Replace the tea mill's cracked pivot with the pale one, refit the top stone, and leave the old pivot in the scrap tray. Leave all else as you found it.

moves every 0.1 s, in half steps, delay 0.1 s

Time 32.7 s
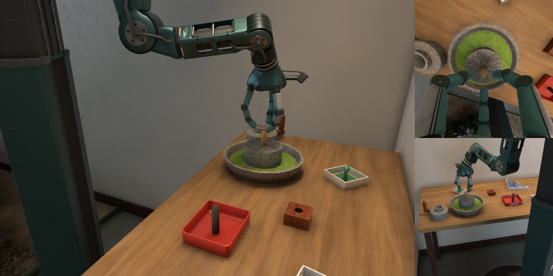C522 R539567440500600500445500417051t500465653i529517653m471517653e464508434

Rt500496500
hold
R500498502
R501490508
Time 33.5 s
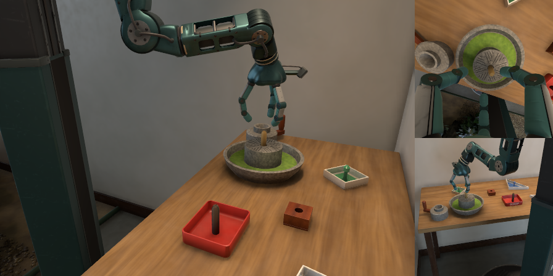C522 R540564447500600500445500417069t500457652i537522652m463521653e464508435

R516504608
R515510610
R516514608502500500500
R515524598
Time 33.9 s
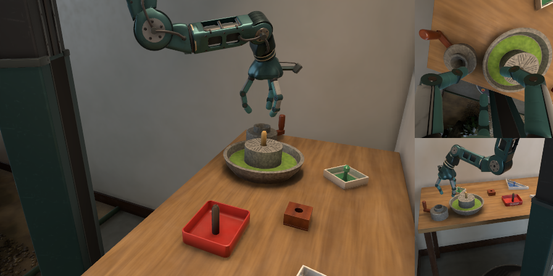C522 R543565470500600499445499417069t500457652i537522652m463521653e469507440

R513532583
R508532554
R502526525
R501516506
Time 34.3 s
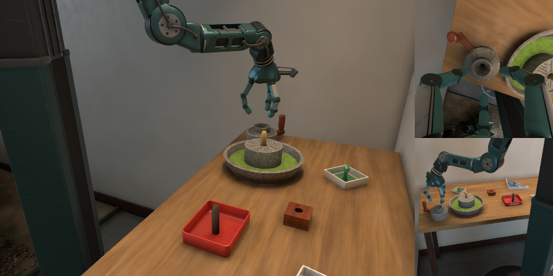C522 R546571485499600499445499417069t500457652i537522652m463521653e475504446

hold
hold
hold
hold
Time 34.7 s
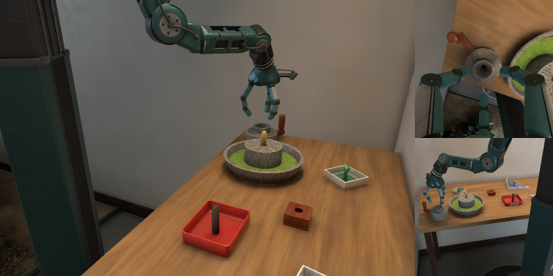C522 R546573485500600500445500417069t500457652i537522652m463521653e476504447

R500508500
R500516500
R500528500
R500538500
